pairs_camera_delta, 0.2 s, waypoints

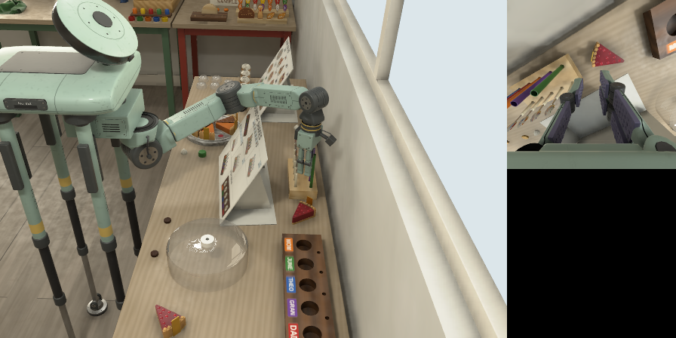R 176 -6 1545, -3 82 57, -49 48 -72, 26. Base. Camera 1045, 2 -82 -57

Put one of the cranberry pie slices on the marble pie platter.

position x=+12 y=+21 z=+2 rotation rx=+0.2 ry=+8.4 rz=+5.4 grip=-1 | base forward=+0 left=+0 turn_left=+0.0
